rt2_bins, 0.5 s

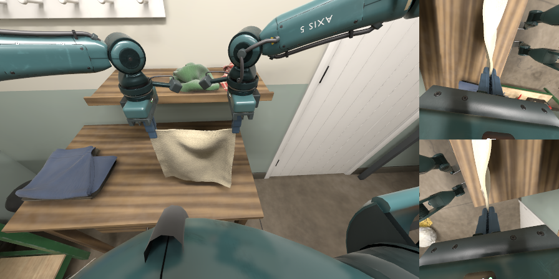R 426 -158 1103, 0 -1 -100, 99 -15 0, 2. L 460 77 1096, 0 0 -100, -99 15 0, 3. Base. Head -12 46. Camera 108 -16 1403, 68 -14 -72, -20 -98 0

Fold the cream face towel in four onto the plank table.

0 128 128 128 128 128 128 255 128 128 128 128 128 128 254 128 128 128 128 128
